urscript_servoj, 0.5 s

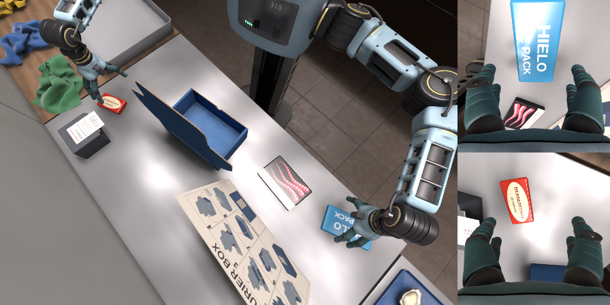R joints 108 56 -111 75 -78 88 14, 539 -386 930, -1 1 -100, -100 -4 1, 112, tips 19 -66 131, 19 66 131, -19 66 131, -19 -65 131. L joints 112 69 -122 63 -77 84 1, 487 550 898, -1 -1 -100, 99 15 -1, 112, tips 19 66 131, 19 -66 131, -19 -66 131, -19 66 132. Torso joints 628. Base. Camera 680 253 1577, -24 -19 -95, -55 83 -2
servoj([1.8920, 0.9772, -1.9410, 1.3070, -1.3642, 1.5272, 0.2464]) # right
rq_move(0) # right
set_thumb([0.019, -0.066, 0.131]) # right
set_index([0.019, 0.066, 0.131]) # right
set_middle([-0.019, 0.066, 0.131]) # right
set_ring([-0.019, -0.065, 0.131]) # right
servoj([1.9572, 1.1956, -2.1317, 1.1030, -1.3424, 1.4638, 0.0088]) # left
rq_move(0) # left
set_thumb([0.019, 0.066, 0.131]) # left
set_index([0.019, -0.066, 0.131]) # left
set_middle([-0.019, -0.066, 0.131]) # left
set_ring([-0.019, 0.066, 0.132]) # left
set_torso([0.628])
set_base([0.000, 0.000, 0.0000])

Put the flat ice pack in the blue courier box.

servoj([1.8684, 0.9562, -1.9315, 1.2129, -1.3735, 1.5181, 0.0541]) # right
set_ring([-0.019, -0.066, 0.131]) # right
servoj([1.8980, 1.1575, -2.1215, 0.9458, -1.3191, 1.4444, -0.1079]) # left
rq_move(1) # left
set_index([0.019, -0.065, 0.132]) # left
